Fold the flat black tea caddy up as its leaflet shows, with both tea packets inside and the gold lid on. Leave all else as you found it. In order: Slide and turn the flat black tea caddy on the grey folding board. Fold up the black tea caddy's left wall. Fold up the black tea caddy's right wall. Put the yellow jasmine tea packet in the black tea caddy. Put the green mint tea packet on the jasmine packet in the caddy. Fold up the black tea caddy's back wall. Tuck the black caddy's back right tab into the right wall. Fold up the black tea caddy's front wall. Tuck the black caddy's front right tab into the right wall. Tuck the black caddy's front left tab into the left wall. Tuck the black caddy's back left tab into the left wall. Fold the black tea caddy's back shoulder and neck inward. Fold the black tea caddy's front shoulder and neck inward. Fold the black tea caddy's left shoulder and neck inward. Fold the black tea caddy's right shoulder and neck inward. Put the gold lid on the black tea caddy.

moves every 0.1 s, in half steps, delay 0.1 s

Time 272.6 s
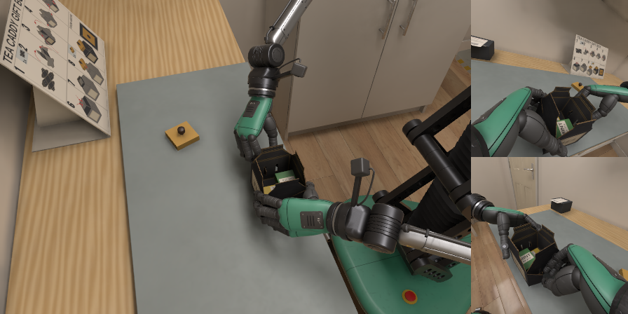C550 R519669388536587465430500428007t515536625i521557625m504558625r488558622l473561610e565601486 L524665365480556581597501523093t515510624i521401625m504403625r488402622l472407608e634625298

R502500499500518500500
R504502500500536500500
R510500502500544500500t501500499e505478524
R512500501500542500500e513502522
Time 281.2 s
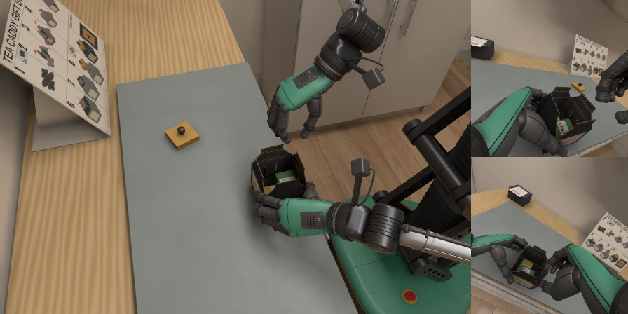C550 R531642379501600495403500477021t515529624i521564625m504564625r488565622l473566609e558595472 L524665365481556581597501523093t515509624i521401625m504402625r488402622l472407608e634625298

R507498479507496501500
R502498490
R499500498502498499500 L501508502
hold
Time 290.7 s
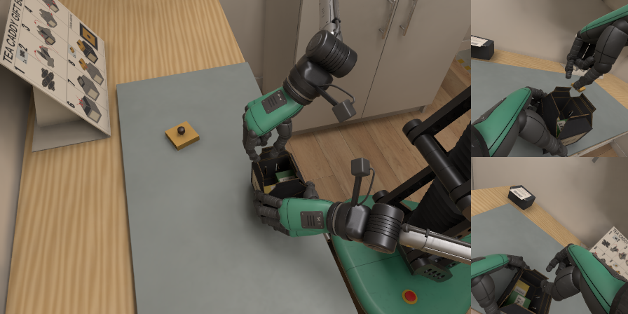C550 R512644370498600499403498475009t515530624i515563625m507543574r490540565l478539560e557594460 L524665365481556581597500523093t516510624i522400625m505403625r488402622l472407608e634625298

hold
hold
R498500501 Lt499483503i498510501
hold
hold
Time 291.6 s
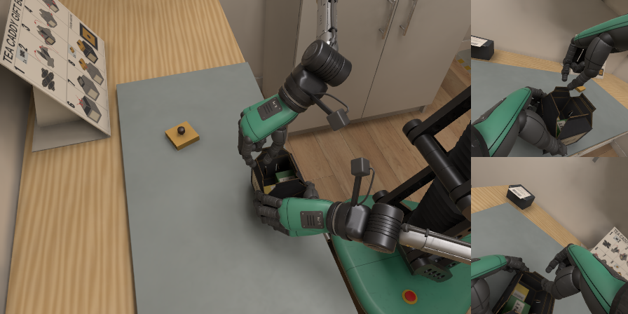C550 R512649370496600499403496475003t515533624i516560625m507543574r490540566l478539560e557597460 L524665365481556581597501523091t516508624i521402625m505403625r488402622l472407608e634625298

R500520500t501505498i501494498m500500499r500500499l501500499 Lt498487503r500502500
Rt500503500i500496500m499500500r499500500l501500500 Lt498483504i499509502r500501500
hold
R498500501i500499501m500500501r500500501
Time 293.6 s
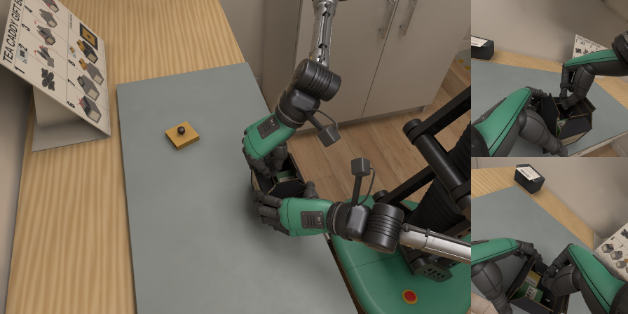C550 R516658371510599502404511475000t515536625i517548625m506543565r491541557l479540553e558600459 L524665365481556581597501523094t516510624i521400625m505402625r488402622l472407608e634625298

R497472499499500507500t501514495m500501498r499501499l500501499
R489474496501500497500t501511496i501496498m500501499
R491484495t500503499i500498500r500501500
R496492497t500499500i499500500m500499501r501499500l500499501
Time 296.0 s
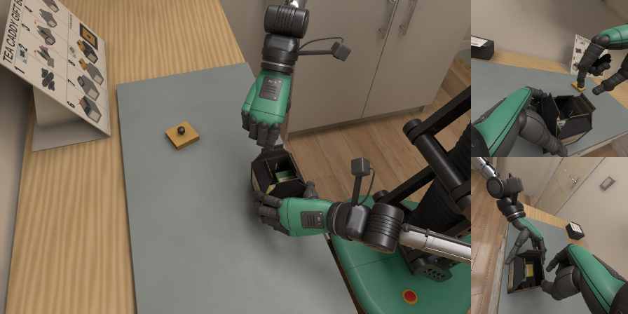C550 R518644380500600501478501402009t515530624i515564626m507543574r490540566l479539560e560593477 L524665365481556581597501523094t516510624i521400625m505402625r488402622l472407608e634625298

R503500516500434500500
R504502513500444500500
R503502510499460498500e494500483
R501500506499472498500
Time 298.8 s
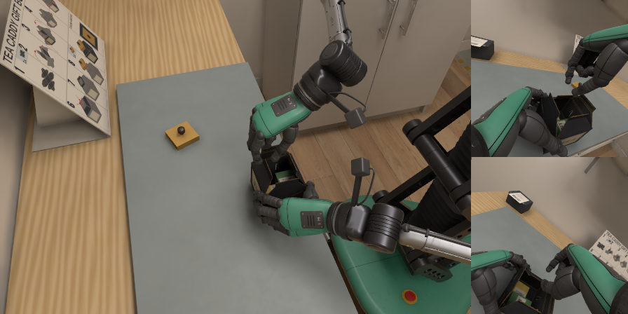C550 R515649371483598495405483474004t515533624i516560626m507543574r490540566l479539560e559601465 L524665365481556581597501523094t516510624i521400625m505402625r488402622l472407608e634625298

R503534501t500501499i500497499
R500518500t500505499i501494499m500500499r500500499l500500499
Rt500503500i501496500m499500500r500500501l500499500
Ri500497501
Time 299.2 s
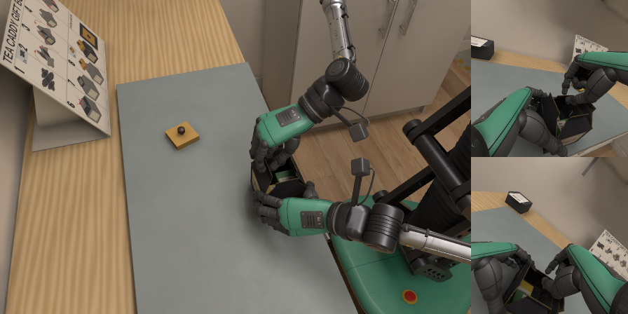C550 R516654371480598494406480474000t515537623i517555625m506543574r490540566l479539559e560603465 L524665365481556581597501523094t516510624i521400625m505402625r488402622l472407608e634625298

Rt500501501i500498501m500500501r500500501l500500501
Rt500503501i500495500
R497500499502500495500t500504500
R488500497509500469500t500505500
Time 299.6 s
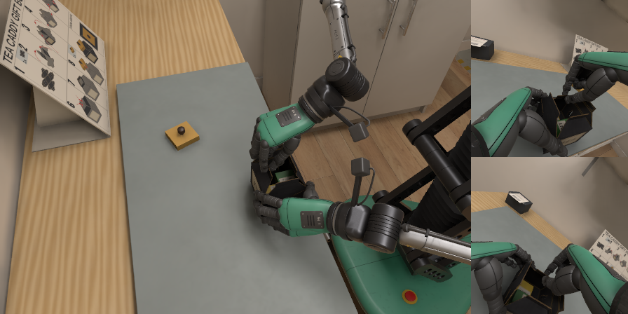C550 R516654371482598495405481474000t515538625i516553626m506543574r490540567l478539560e560603465 L524665365481556581597501523094t516510624i521400625m505402625r488402622l472407608e634625298

R479498494516500446500t500501500i500499500e485470456
R484496494511500454500t500500499e488474461
R494498496506500479500t500499500i500501500
Rt500498500i500502500 L503510501
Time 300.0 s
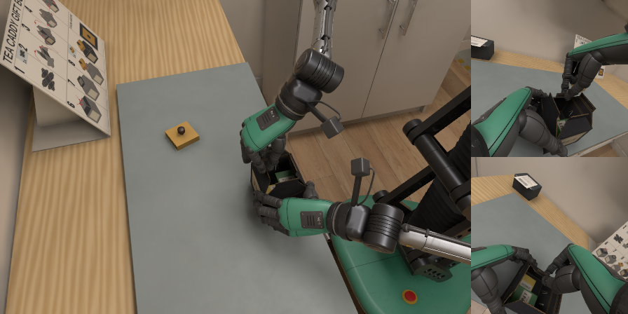C550 R514654371509600502404509474000t515537625i517552626m506543574r490540567l478539560e558599459 L524665365481556581597501523094t516510624i521400625m505402625r488402622l472407608e634625298

R500498500t500498500i499504500
Rt500498500i499506501
Rt500495499i498514501 L502508499
Rt500494500i498513500
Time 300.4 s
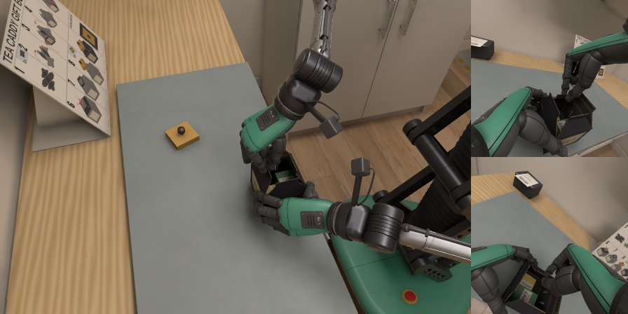C550 R514654371509600503404509474000t515534625i516555627m506543574r490540567l478539560e558599459 L524665365481556581597501523094t516510624i521400625m505402625r488402622l472407608e634625298

Rt500497500i499507499
hold
R500496500498500501500
R501470502497500508500
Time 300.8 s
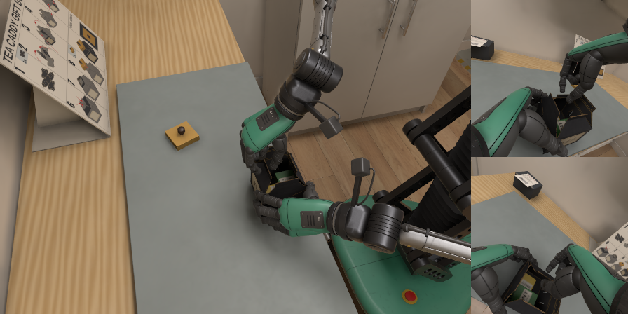C550 R514653371508600502404509474007t515531625i515562626m506543575r490540567l478539560e558599459 L524665365481556581597501523094t516510624i521400625m505402625r488402622l472407608e634625298

R504444503495494513500t500499500i500501500 Lt497483503
R504446509497472512500
R505468515499446507500
R505488520499432503500i500501500e506484562
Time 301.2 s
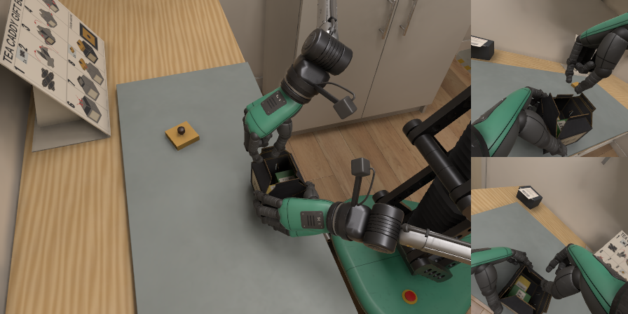C550 R515644372500600501410501456008t515530625i515563626m506543575r490540567l478539560e558596466 L524665365480556581597501523091t516508624i521400625m505402625r488402622l472407608e634625298

R506496522497426499500 Lt497485503i499510502m500509501r500503501
R506500522499424498500
R506500522499424498500
R505500520499426498500 Lm500508500r500501500
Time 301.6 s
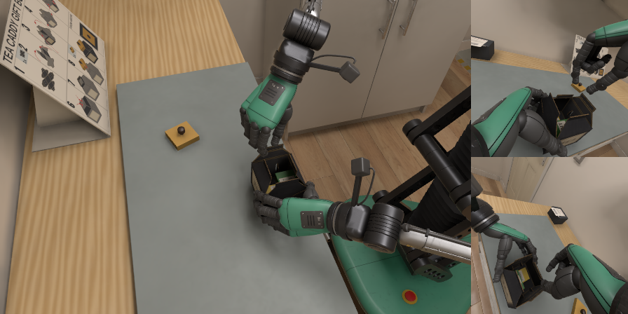C550 R517644377500600501444501417008t515530625i515563626m506543575r490540567l478539560e559594476 L524665365480556581597501523094t515510624i521400625m505402626r488402623l472407608e634625298

R505502520499426498500
R505502520499426498500
R505502520499426498500
R504500518500434500500
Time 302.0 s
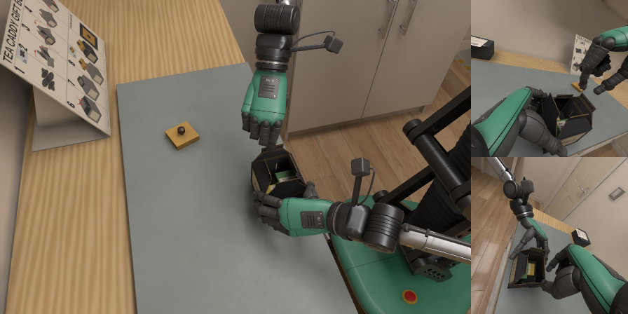C550 R518644381500600501493501400008t515530625i515563626m506543575r490540567l478539560e560595476 L524665365481556581597501523094t515510624i521400625m505402626r488402623l472407608e634625298

R504500513500444500500
R503502510500460500500
R503502505499472498500
R500500504502486499500
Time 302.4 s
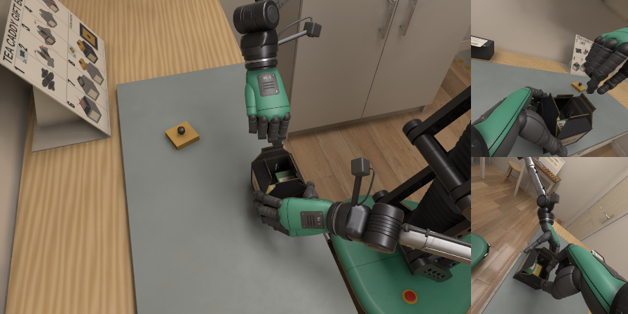C550 R519644383500600501524501403008t515530625i515563626m506543575r490540567l478539560e559596473 L524665365481556581597501523094t515510624i521400625m505402626r488402623l472407608e634625298

R499500503502494499500
hold
hold
Lt499483503i499509501
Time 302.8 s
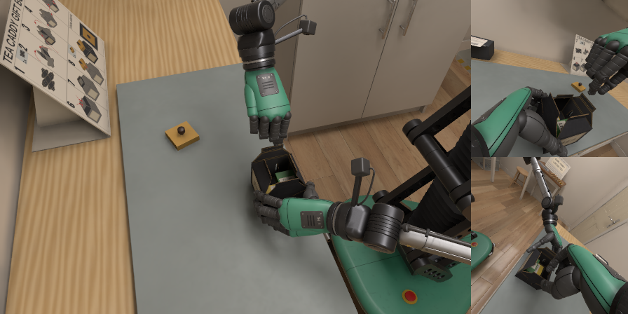C550 R519644384500600501526501404008t515530625i515563626m506543575r490540567l478539560e559596472 L524665365481556581597501523094t515510624i521400625m505402626r488402623l472407608e634625298

hold
R499502498t500505500i500497500
R499518498t500505499i500497499r500500499e500500500 Lt498485503i499508502m499509500r500502500
R499536498500502500500t501509498i501493498m500500498r500500498l501500498
R500540500t500502500i500499500m500500499r500500499l501500500
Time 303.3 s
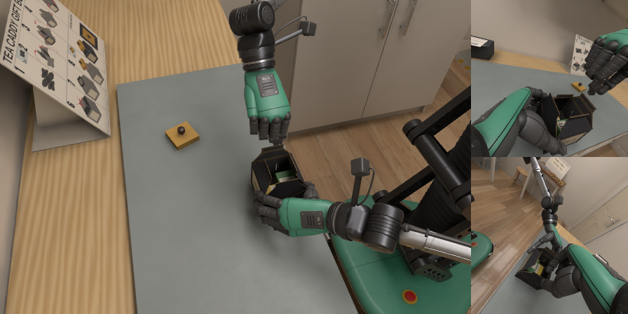C550 R519646383500600501526501403003t515534624i516560625m506543575r490540566l478539560e559596472 L524665365480556581597501523091t516508624i521401625m505403626r488402622l472407608e634625298

R500534500t500504499i500497500l500500499
R500520500t501506498i501494498m500500497r500501498l500500498
Rt500499500i500501500m500500501r500500501l500500501
Rt500496501i500502501l500500501
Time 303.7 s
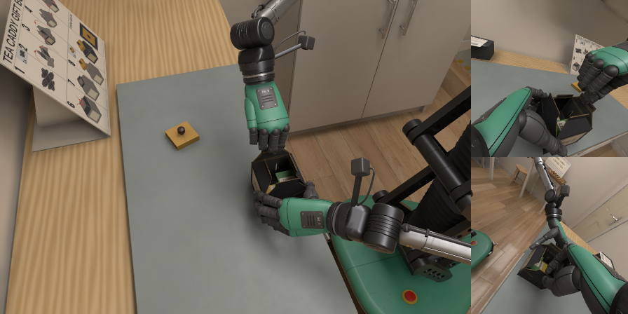C550 R519652383500600501525501403000t516540623i516555624m507543572r490540564l479539558e559598471 L524665365481556581597501523093t515509624i521401625m504403626r488402622l472407608e634625298

Rt500499501i500502501
Rt500505499i500495499m500500498r500500498l500500499
Rt500501500i500499500m499500500r500501500l501500500
Rt499503501i500498501m500500501r500500501
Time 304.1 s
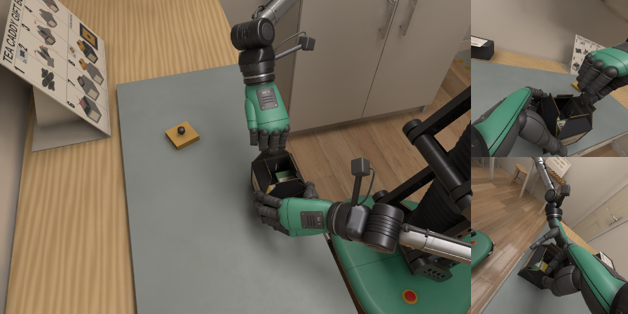C550 R519652383500600501525501403000t516540624i516555624m506543573r490540565l478539559e559598471 L524665365481556581597501523093t515509624i521401625m504403626r488402622l472407608e634625298

Ri500499501r500500501l500500501
Rt500504500i500496500
Ri500495500
R500502496497500499500t501506498i501495498m500500499r500500499l500500499
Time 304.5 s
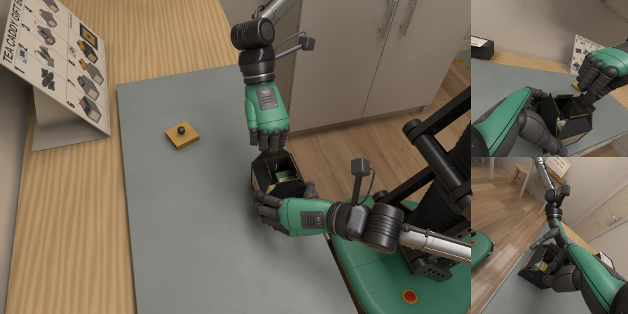C550 R519652383500600501525501403000t515541625i516555626m506543575r490540566l478539560e559598471 L524665365481556581597501523093t515509624i521401625m504403626r488402622l472407608e634625298

R500504491t501510496i502491496m500500497r500500497l501500497
R502510486496500500500t501513495i502490495
R504512480495500498500t501511496m500500497r500500497l501501497
R504520480492500497500i502489496m500500497r500500497l501501497
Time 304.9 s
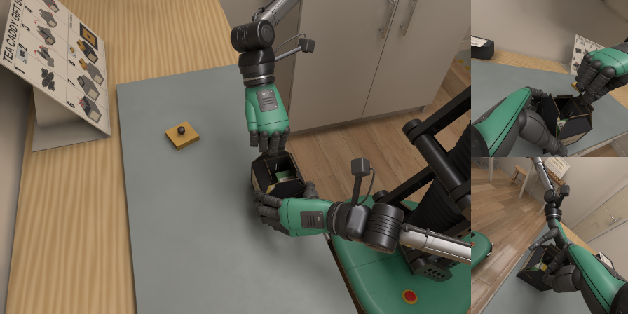C550 R519653381500600499525499403000t515543624i517554625m507543572r490540563l479539557e560600470 L524665365481556581597501523093t516509624i521401625m504403626r488402622l472407608e634625298

R504526485489500496500m500500497r500500497
R501532493488500497500m500500497r500500497l500500498
R500534500486500498500
R499526503490500498500t500508497m500500497r500501497l500500498 L502510499
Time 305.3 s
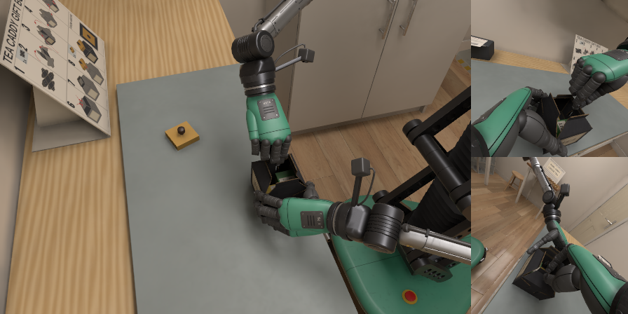C550 R520657378502600491525491404000t516544624i517556626m507543568r490540560l479540554e561604470 L524665365481556581597501523093t516509624i521401625m504403626r488402622l472407608e634625298

R499512503497500499500
R499494498507500501500t500505498m500500497l500501498
R500482496514500502500m500500497r499501498
R498476501515500504500
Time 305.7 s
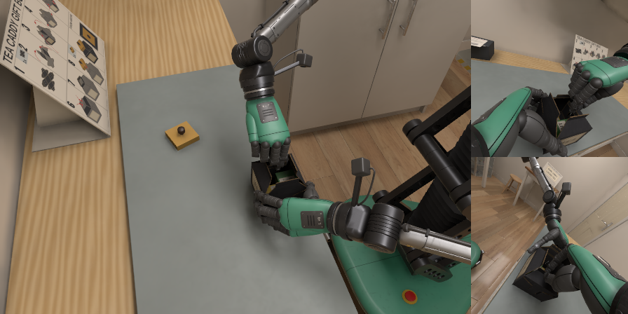C550 R520658378502600491525491404000t515545623i517556626m507544565r490541557l479541552e561603469 L524665365480556581597501523093t516509624i521401625m504403626r488402622l472407608e634625298

R497476508512500503500t501505498i501489496m500501499r500501499
Rt500502499i500497499m500500501r500500501
R499496503t500501500i500501500r501499501
R500500500t500499500i500502500
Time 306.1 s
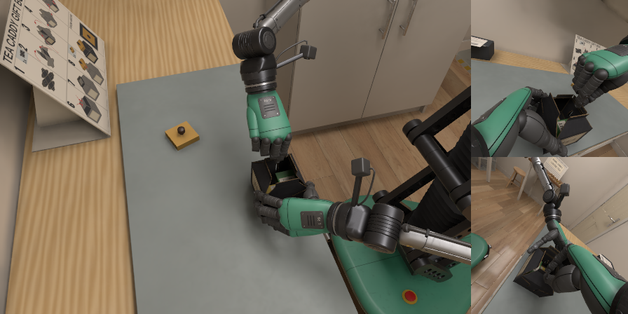C550 R520654379501600498525498403000t515544623i517556626m507544564r490541557l478541552e560601469 L524665365480556581597501523093t516509624i521401625m504403626r488402622l472407608e634625298

Rt500498500i500502500
Rt500497500i500502500
Rt500493500i499505500m500500502r500500501l500499501
Rt500492501i499504500m500501504r499499502
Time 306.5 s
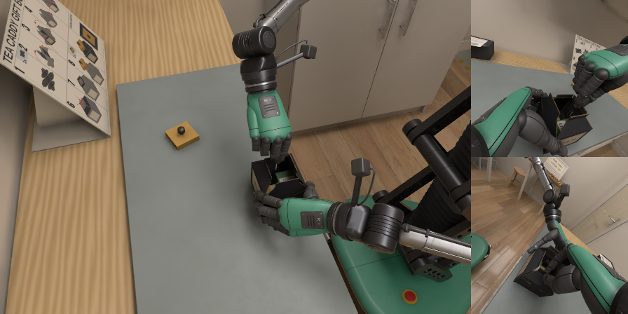C550 R520654379501600498525498403000t515541623i517559626m507544565r491541557l479541552e560601469 L524665365480556581597501523093t516509624i521401625m504403626r488402622l472407608e634625298

Rt500492501m500500504r499501505l500499505
Ri499500500r499500504
Ri499499499m500500502r500500503
Rm500500502r500500502l500500502
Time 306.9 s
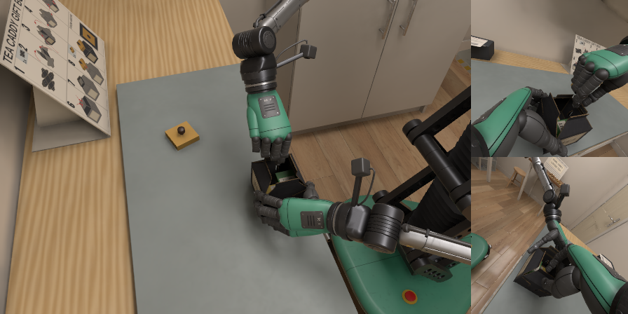C550 R520654379501600498525498403005t515533624i516562626m507544569r490540562l478540556e560601469 L524665365480556581597501523093t516509624i521401625m504403626r488402622l472407608e634625298

R498496501t500499500m500500502r500500502
R499472498501500502500m500500502r500500502l500500502e493480504
R499448494503500501500t500497500i500502500m500500502r500500502
R507448470504500500500m499500502r500500502l501500501
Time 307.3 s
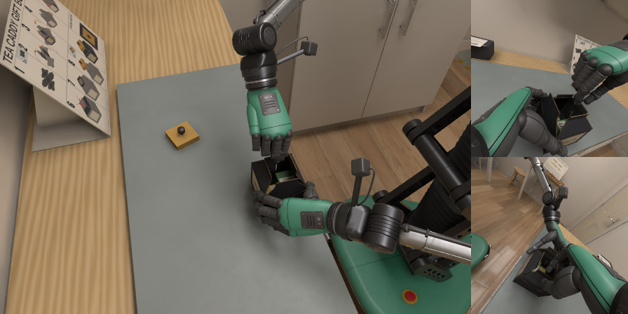C550 R520649379500600499525499403006t515532624i515562625m507544572r490540565l478540558e559597469 L524665365480556581597501523093t516509624i521401625m504403626r488402622l472407608e634625298

R515464444504500500500m499500502l501500501 L502508499
R517482430m500500502
R516494432503500501500
R513500449503500501500m500500501
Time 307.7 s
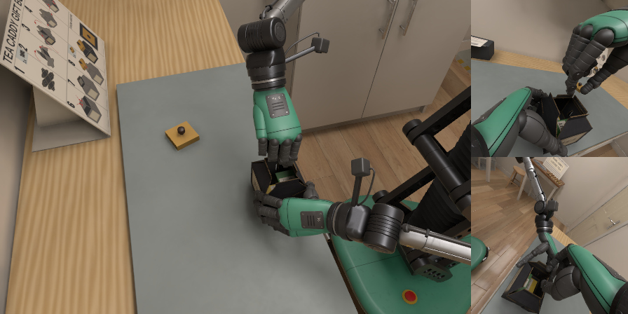C550 R523644367500600502525501403009t515530624i516564625m506543574r490540566l479539559e557595460 L524665365481556581597501523093t516509624i521401625m504403626r488402622l472407608e634625298

R509500464
R502500481
R500500491
R499500498
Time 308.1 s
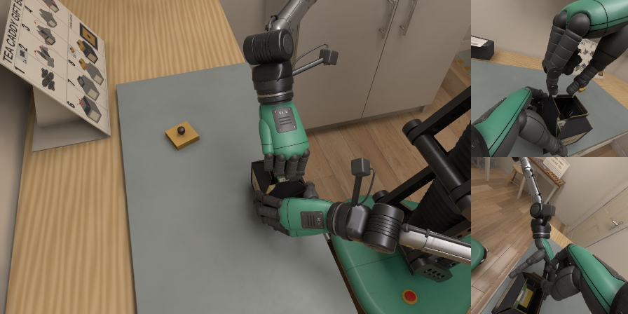C550 R524644362500600502525502403009t515530624i515564625m506543574r490540566l479539559e557595455 L524665365481556581597501523093t516509624i521401625m504403626r488402622l472407608e634625298

hold
hold
R500520500503500501500t500503500i500498500
R501538497504500500500t500505500i500496500
R501542497i500496500e503508492
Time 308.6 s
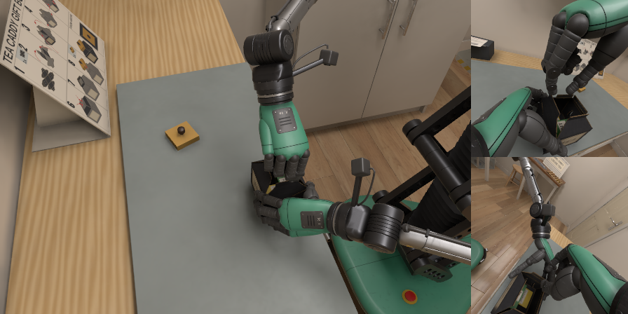C550 R525646362499600503525503403007t515531624i516563625m506543574r490540566l479539559e557596454 L524665365481556581597501523093t516509624i521401625m504403626r488402622l472407608e634625298

R499532498t500504500i500495500
R500518500t500504500i500495500
Rt500504500i501495500
Rt500504500i501495500
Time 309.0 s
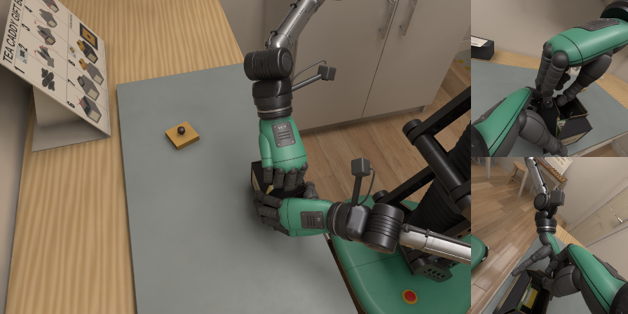C550 R525652361500600504525504403000t515536624i516557626m506544574r490540566l479539559e557597454 L524665365481556581597501523093t516509624i521401625m504403626r488402622l472407608e634625298

Rt500504500i501495500
Rt500504500
R498500501t500501499i500498499
R496502506496500500500t501505498i501494498m500500499r500500499l500500499
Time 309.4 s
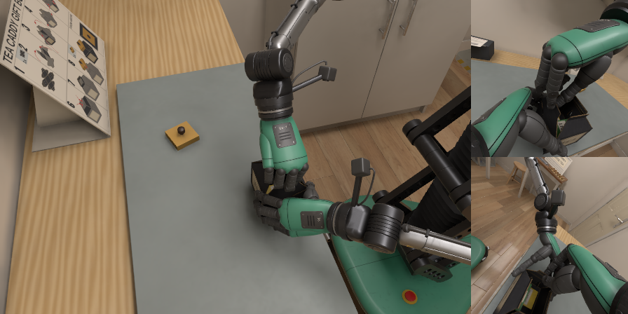C550 R525652361500600504525504403000t515539625i517554626m506544574r490540566l479539559e557597454 L524665365481556581597501523093t516509624i521401625m504403626r488402622l472407608e634625298

R495504513493500499500t501509496i502490496m500500497r500500497l500500497
R494508519t501511496i502489496
R494514521500500500500m500500497r500500497
R495520518507500501500i501489496m500500497r500500497l501501498
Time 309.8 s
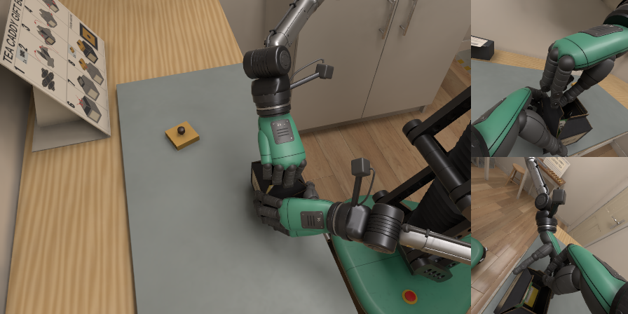C550 R524653364500600501525501403000t516541624i517552625m506544572r490540563l479540557e558599457 L524665365481556581597501523093t516509624i521401625m504403626r488402622l472407608e634625298

R494526516512500503500m500500497l501501498
R497532508515500504500m500500497r500500497l501501498
R498532501515500504500m500500497r500500497l500500498
R499520498
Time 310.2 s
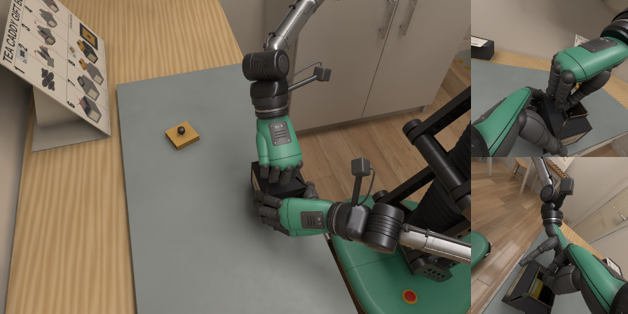C550 R523658367498600509525509404000t516539624i517551625m506544568r490540560l479541554e558599455 L524665365480556581597501523093t516509624i521401625m504403626r488402622l472407608e634625298

Rt500512496i501492497m500500497r500501497l500500498
R498494505495500498500
R497482508488500497500t500514495i501494497m500500497l500501498 L501510502
R499476503485500496500
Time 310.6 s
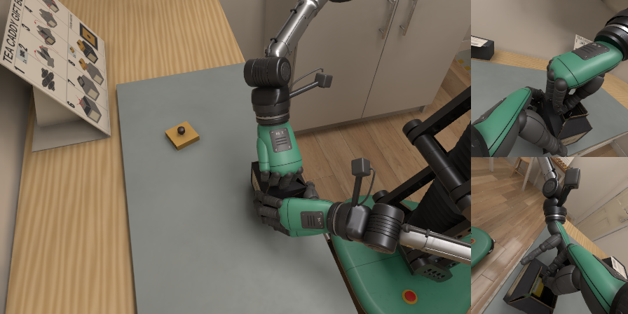C550 R523658367498600508525509404000t515539624i517551625m506544565r490541557l479541552e558599457 L524665365480556581597501523093t516509624i521401625m504403626r488402622l472407608e634625298

R499476494488500497500t500509497i501493497m500501499r500501499 L503508501
R499484494t500502499i500497499m500500501r500501500l500500501
Rt500498500i500499500r500500501l500499501
Rt500497500i500500499r500499501
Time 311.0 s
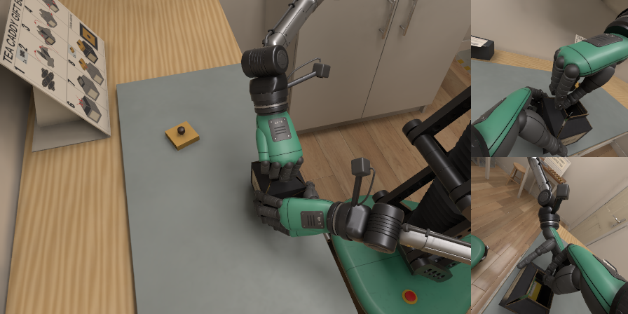C550 R523654366500600502525502403000t515540624i516553625m506544564r490542557l478541552e558600458 L524665365480556581597501523093t516509624i521401625m504403626r488402622l472407608e634625298

Rt500497500i500501499
Rt500497500i500502500
Rt500495500i499507500m500500502r500500501l501500501
Rt500495500i499508500r500500502
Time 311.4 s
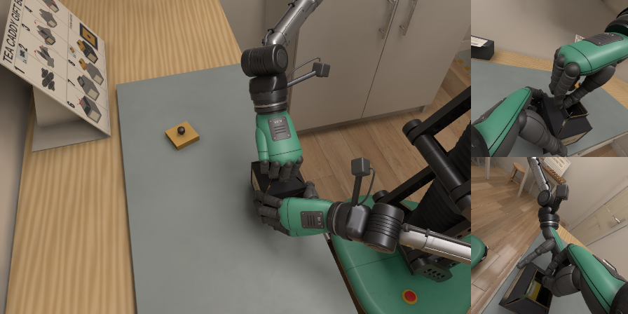C550 R523654366500600502525502403000t515536624i516554625m506544565r491541557l478540552e558599458 L524665365480556581597501523093t516509624i521401625m504403626r488402622l472407608e635625298

Ri499506500m500498504r499501504l501499505
Rm500498505r499500504
R500496500l500499503
R500470500499500498500r500500502l500500502
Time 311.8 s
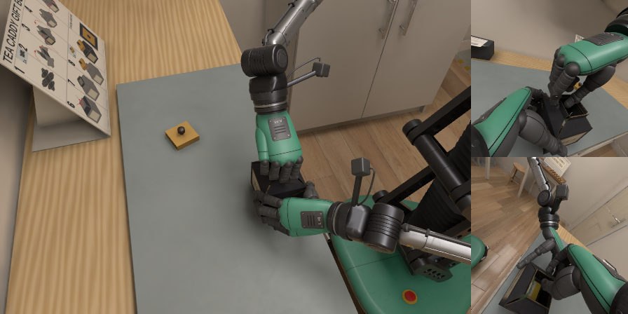C550 R523654366500600502525502403005t515532624i516561625m506542570r490541562l479539557e558599459 L524665365480556581597501523093t516509624i521401625m504403626r488402622l472407608e635625298

R498442505496504497500i500501500m500500502r500500502l500500502e493474517
R488436530496526495500r500500502
R480450559497550495500m500501502r500500502l500500502
R472466580497568490500
